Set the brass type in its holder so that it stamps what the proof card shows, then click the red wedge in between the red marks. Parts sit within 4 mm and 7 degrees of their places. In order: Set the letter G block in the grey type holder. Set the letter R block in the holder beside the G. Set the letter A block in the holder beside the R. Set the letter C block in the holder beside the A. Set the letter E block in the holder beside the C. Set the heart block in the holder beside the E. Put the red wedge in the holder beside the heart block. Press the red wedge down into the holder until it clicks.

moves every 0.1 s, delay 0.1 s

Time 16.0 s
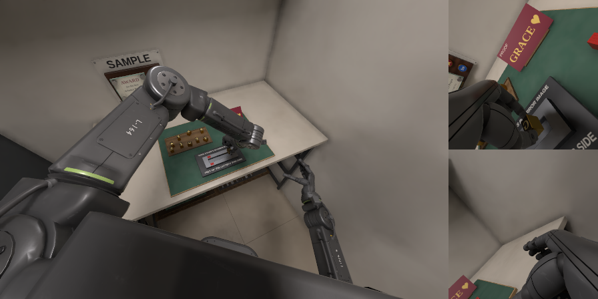C554 R569638326438510578578494563081t513490603i518589604m503590605r489590602l476588586e568623205 L505639351476596489540500408009t513476604i513446605m506462552r491465547l482465543e464551323

hold
hold
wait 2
L497500500
hold
hold
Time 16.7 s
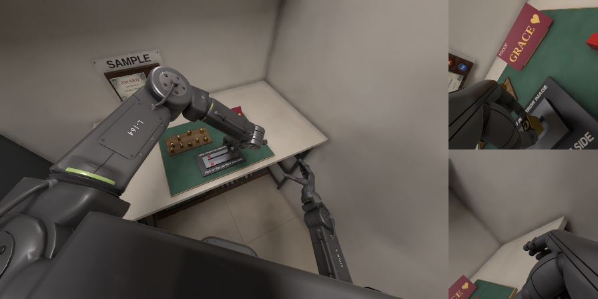C554 R570638326438510578578494563081t513490603i518589604m503590605r489590602l476588586e568623205 L505640351476596489540500408009t513476604i513446605m506462552r491464547l482465543e465551323

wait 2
L499500500
L500503500
L500505500
L500505500
L500505499
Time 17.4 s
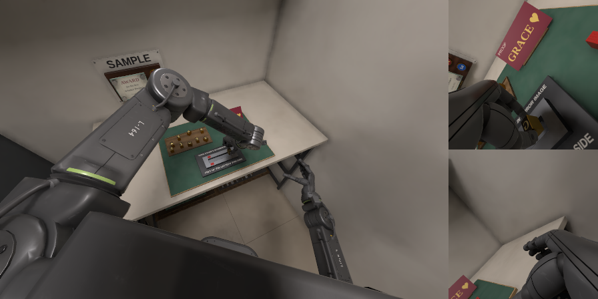C554 R570638326438510578578494563081t513490603i518589604m503590605r489590602l476588586e568623205 L505641351476596489540500408009t513476604i513446605m506462552r491464547l482465543e465552323

L500505499
L500506499
L500506500
L500505500
hold
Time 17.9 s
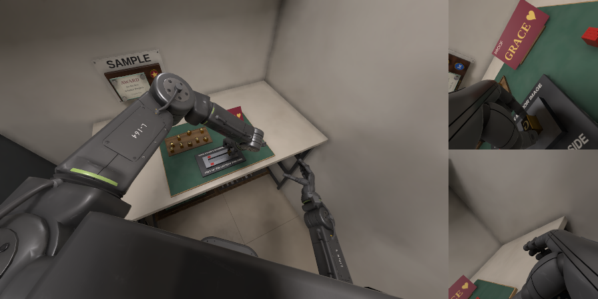C554 R570638326438510578578494563081t513490603i518589604m503590605r489590602l476588586e568623205 L505644351476596489540500408009t513476604i513446605m506462552r491464547l482465543e466554323

hold
hold
L499500499t500491498i502509498
Lt500496499i501504499
Lt500501500i499500500
L499498499i499499500
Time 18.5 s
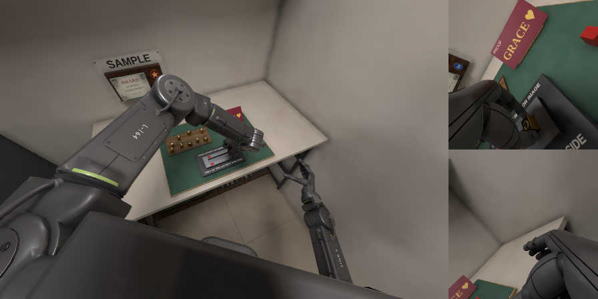C554 R570638326438510578578494563081t513490603i518589604m503590605r489590602l476588586e568623205 L505645351476596489540500408009t512476604i513446605m505462552r491464547l482465543e466555323

L499496499t500502500i499498500
L499494499t500502500i500498500
L497490501500501500500t500504500i500496500
L492487504500503500500t500503500m500501502r500500501l500500501
L482486510500507500500i500497500m500501506r500502505l501502502
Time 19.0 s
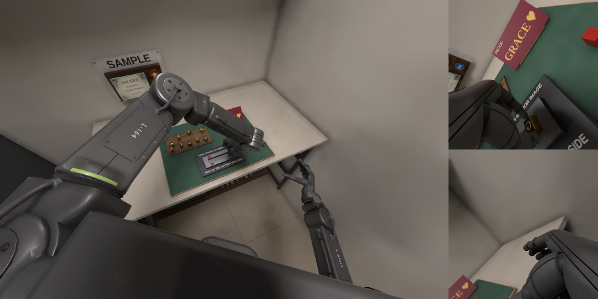C554 R570638326438510578578494563081t513490603i518589604m503590605r489590602l476588586e568623205 L505643351476596489539500408014t512479604i512443605m505462552r491464547l482465543e465554323

L470488517500512499500m500501507r500501504l500501504e471480505
L455492527500518499500m500501506r500502504l500501503
L443496534500522499500m500500502r500501504e440486503
L435498539500525499500m500500502r500501504l500500501e423502499
L431499541501527499500m500500502r500499503l500500501e411515491
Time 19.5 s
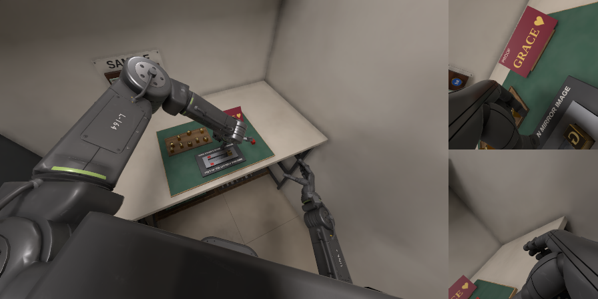C554 R569638326438510578578494563081t513490603i518589604m503590605r489590602l476588586e568623205 L491639360475597494521499402017t512481604i512440606m506464560r492466552l482467547e451547325

Re503501500 L430501542501528499500r500500501e410524482
L430503541501527499500r500500501l501500501e419528475
L437505537501524499500m500499501l501500501e438524475
L445507532501521500500l500500501e460515481
L461507524501515500500l500500501e480506489
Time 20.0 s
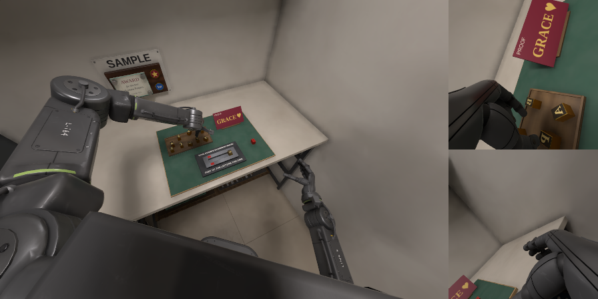C554 R570638326438510578578494563081t513490603i518589604m503590605r489590602l476588586e569623205 L463640378476597504481499402017t512481604i512440606m506464562r492467555l482467548e416554318

L475506516501510499500l500500501
L487504507501505499500
Ll500500501
L499499500
hold
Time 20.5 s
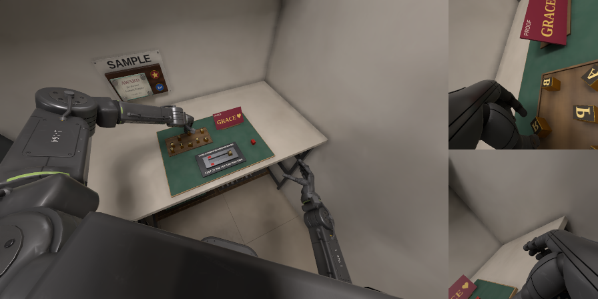C554 R570639326438510578578494563081t513490603i518589604m503590605r489590602l476588586e568623205 L451643385478597508466500406017t512481604i512440606m506463562r492466556l482467549e410557314

hold
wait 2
L501499498
L502499498
hold
hold
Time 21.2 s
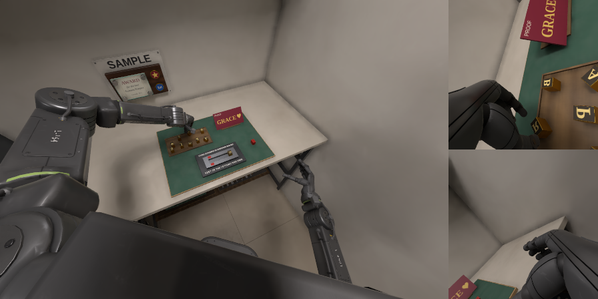C554 R570638326438510578578494563081t513490603i518589604m503590605r489590602l476588586e568623205 L452643385478597508466500406017t512481604i512440606m506463562r492466556l482467550e410557314

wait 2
L500502499
L500505499500499501500
L500509498
L500510498
L500509499
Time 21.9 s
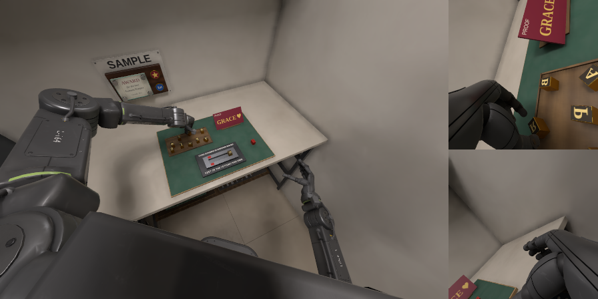C554 R570638326438510578578494563081t513490603i518589604m503590605r489590602l476588586e568623205 L452645385477597508467500406017t512481604i512440606m506463562r492466556l482467550e411558315

L500507499
hold
hold
hold
hold
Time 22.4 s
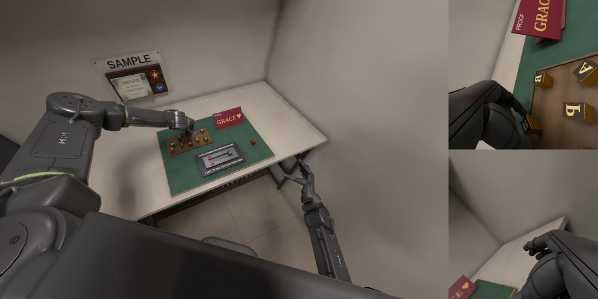C554 R570638326438510578578494563081t513490603i518589604m503590605r489590602l476588586e568623205 L452648385477597508467500406017t512481604i512440606m506463562r492466556l482467550e412560315

Lt500495500i500506500
hold
Li500506500
Lt501496500i501506500
Lt501500500i500502499
Lt501496499i501506498m500500499r500500499
Lt501491498i502510497m500500497r500500497l501500498
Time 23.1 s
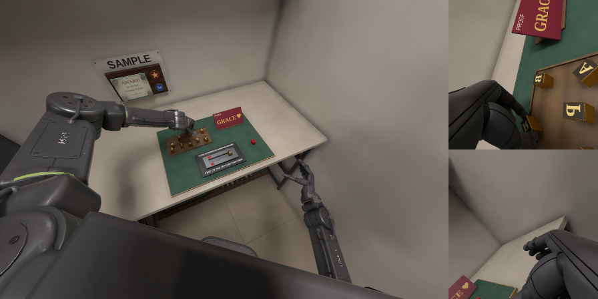C554 R570638326438510578578494563081t513490603i518589604m503590605r489590602l476588586e568623205 L452648385477597508467500406010t513478605i513446606m506463562r492466556l482467550e412560315

Lt501489497
L500496499i501510497m500500497
L500491499t501489497m500500497r500500498l501500498
L502484497500503500500t500490497r500500498
L506477494500508500500m500500497r500500498l500500498
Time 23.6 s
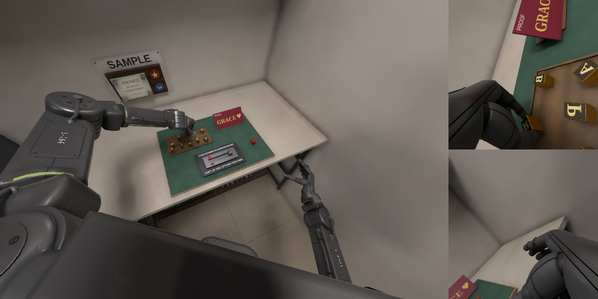C554 R570638326438510578578494563081t513490603i518589604m503590605r489590602l476588586e568623205 L452647385477597508467500406009t513477604i513447605m506463559r492467553l482467548e412560315

L511476490500516500500e487489494
L518480485500525500500m500500497r500500498l500500498
L524487479500536500500e489493494
L531493473499545500500e493495496
L533497471499549500500m500499498r500499498l500499498e498495499
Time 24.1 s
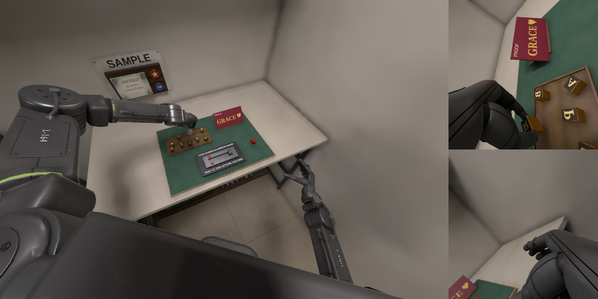C554 R570638326438510578578494563081t513490603i518589604m503590605r489590602l476588586e569623205 L457638381480597514443500418009t512477604i513447605m506463555r492467550l482467545e407554312

L532499473500547499500e501498501
L530499476501544499500e501508500
L530499476501544499500e499525497
L535499471500551499500e503534498
L539499467499559499500r500499499l500499500e514535504
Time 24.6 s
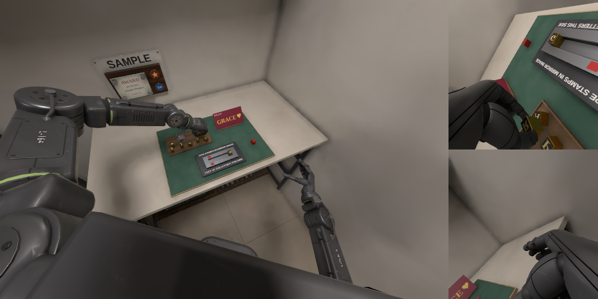C554 R570638326438510578578494563081t513490603i518589604m503590605r489590602l476588586e568623205 L471638370492597524404499473010t512477604i513447605m506462553r492466548l482466543e406556312

L544498464499565498500e528530512
L545498465499566498500e540524517
L543500467499561498500e547518519
L538502470499554499500r499499500e550511519
L531505475499545500500e548507516
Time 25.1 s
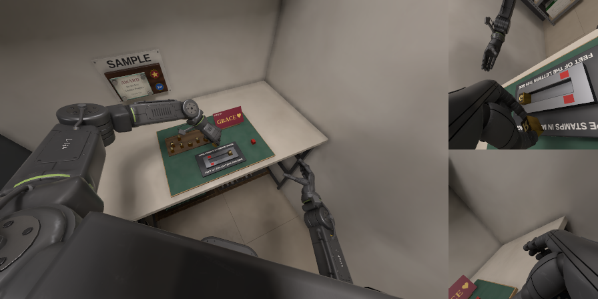C554 R570638326438510578578494563081t513490603i518589604m503590605r489590602l476588586e569623205 L489638357514597520419499559009t512477604i513447605m506462553r492465547l482465543e416567316

L524507480499535500500e542506512
L517507487500525500500
L510505491500515500500
L505503495500508500500
hold
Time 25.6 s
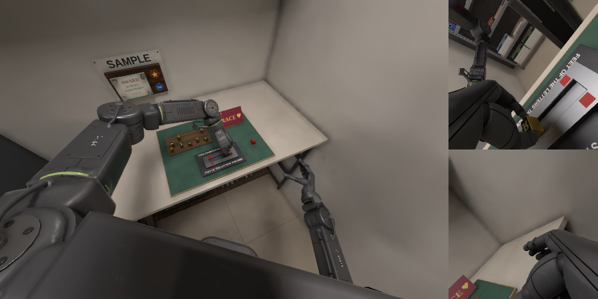C554 R570638326438510578578494563081t513490603i518589604m503590605r489590602l476588586e568623205 L499640349523597510459500591009t512477604i513447605m506462553r491464547l482465543e432570320

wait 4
L499499499
hold
hold
L499500499
hold
hold
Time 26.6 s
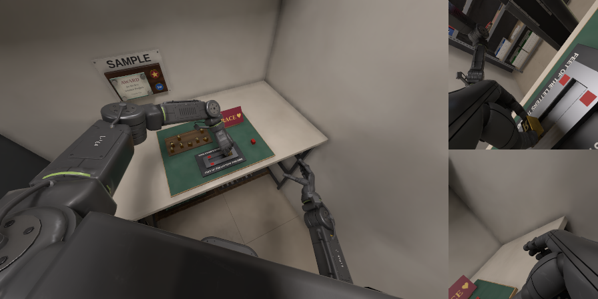C554 R570638326438510578578494563081t513490603i518589604m503590605r489590602l476588586e569623205 L500641348523597509461500592009t512477604i513447605m506462553r491464547l482465543e433570321

hold
L500499499500499500500
L501500500500497500500
L501502500
L500503499
L500504499
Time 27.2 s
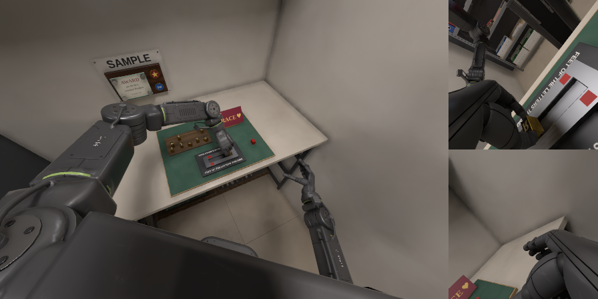C554 R570638326438510578578494563081t513490603i518589604m503590605r489590602l476588586e569623205 L500641349522597510459500591009t512477604i513447605m506462553r491464547l482465543e433571321

L501505499
L501506500
L501506500
L501504500
hold
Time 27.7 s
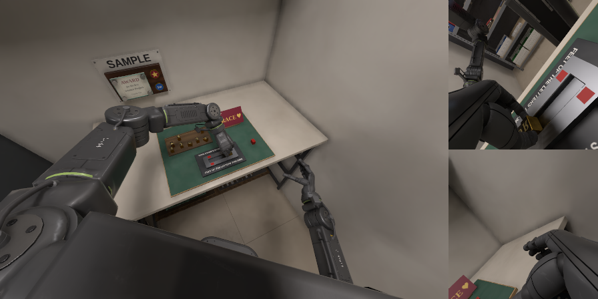C554 R570638326438510578578494563081t513490603i518589604m503590605r489590602l476588586e569623205 L500644349522597510459501591009t512477604i513447605m506462553r491464547l482465543e434572320

hold
hold
L499500499t501493498i501507498
Lt500498500i500502500
Lt500501500i500499500
L500498499t500502500i500499500
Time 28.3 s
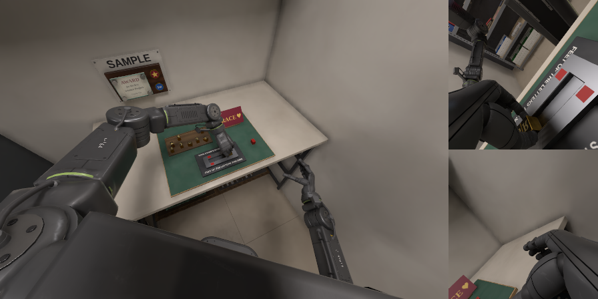C554 R570638326438510578578494563081t513490603i518589604m503590605r489590602l476588586e569623205 L500645349522597510459500591011t512477604i513445606m506462553r491464547l482465543e435573320

L500497499t500502500i500498500
L500495499501500500500t500502500i500498500
L499492499501499500500t500503500i500496500
L497489501501498500500i500496500m500501504r500500502l500501502
L490487508501492500500m500502506r500501503
L480487517501485499500m500502506r500501506l501502504e480491498
